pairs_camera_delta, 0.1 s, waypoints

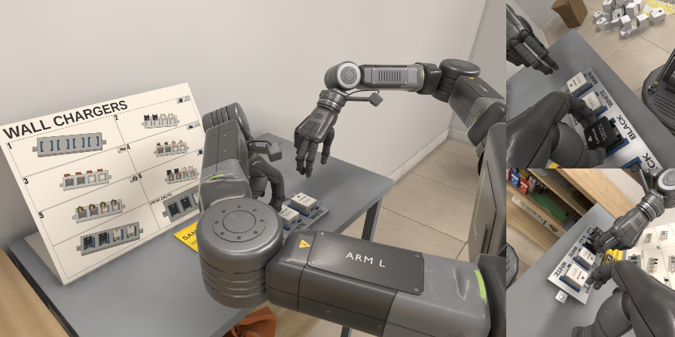R 153 -9 928, -3 88 48, -66 34 -67, 67, tips 15 6 125, 24 88 126, 6 88 125, -10 40 66, -22 39 60. L 22 96 798, -7 95 30, -70 16 -70, 35, tips 15 -20 124, 23 -70 125, 6 -70 125, -10 -43 56, -22 -41 51. Base. Camera 525, 3 -88 -48

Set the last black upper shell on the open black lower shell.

R: position x=+0 y=+0 z=+0 grip=+1 thumb thumb_x=+0 thumb_y=+0 thumb_z=+0 index index_x=+0 index_y=+0 index_z=+0 middle middle_x=+0 middle_y=+0 middle_z=+0 ring ring_x=+0 ring_y=+0 ring_z=+0 little little_x=+1 little_y=+0 little_z=+0 | L: position x=-1 y=+12 z=+6 rotation rx=+0.2 ry=-0.1 rz=-0.1 grip=-15 thumb thumb_x=+2 thumb_y=-18 thumb_z=-4 index index_x=-1 index_y=+9 index_z=-2 middle middle_x=-1 middle_y=+7 middle_z=-2 ring ring_x=+0 ring_y=+1 ring_z=+0 little little_x=+0 little_y=+0 little_z=+0 | base forward=+0 left=+0 turn_left=+0.0
